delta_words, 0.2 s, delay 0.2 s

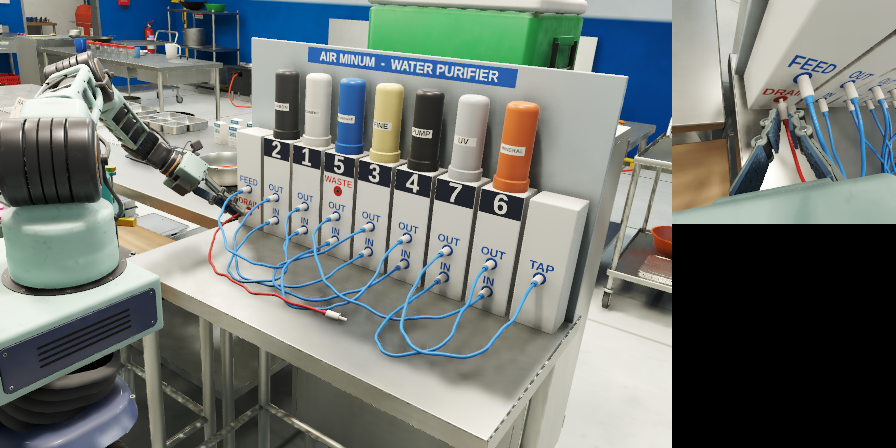R -233 505 1387, 76 62 19, 62 -62 -48, 13. Base. Camera 563, 2 36 93, 100 -5 0

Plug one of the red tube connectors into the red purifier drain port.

R right 9 up 1 away 7 tipaway 1 close 13 B500500500
